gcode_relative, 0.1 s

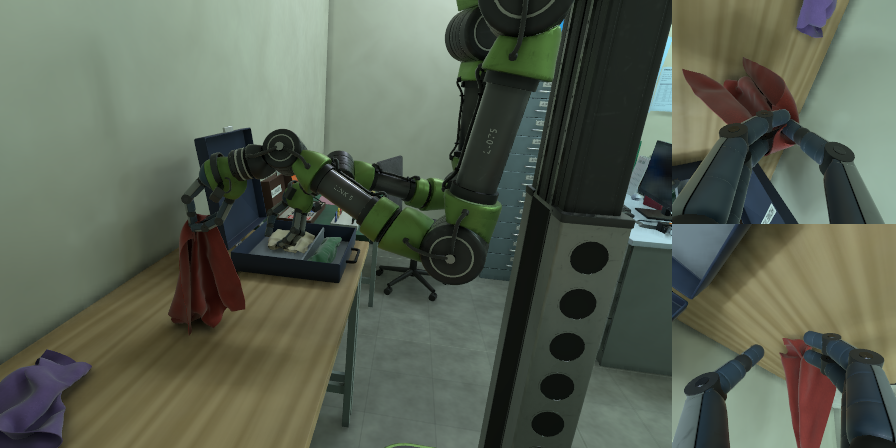R 526 -90 983, 41 28 -87, -80 56 -21, 43, tips 0 -31 145, 12 30 147, -12 30 147. L 620 142 1087, 55 -4 -83, 82 22 53, 0, tips 0 5 145, 12 -2 146, -12 -2 147. Base. Camera 224 885 1356, 15 -94 -31, -98 -17 5

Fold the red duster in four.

T1 G91 G1 X-6.5 Y14.5 Z-0.9 A2.1 B-0.8 C-2.4 S43.4
